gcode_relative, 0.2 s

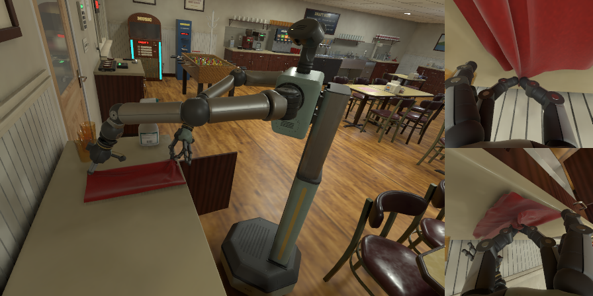R 509 337 960, 2 67 -74, -100 6 4, 0, tips 0 -10 146, 23 78 145, 0 6 148, -23 86 142. L 731 612 957, 45 18 -87, -53 85 -9, 0, tips 0 10 143, 23 -77 145, 0 -7 145, -23 -87 142. Camera -28 1111 1562, 31 -81 -49, -90 -41 11

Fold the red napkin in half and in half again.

T1 G91 G1 X2.1 Y-1.7 Z-10.1 A-1.0 B0.0 C0.2 S0.0
T2 G91 G1 X2.0 Y-1.7 Z-9.6 A0.0 B0.2 C0.3 S0.0
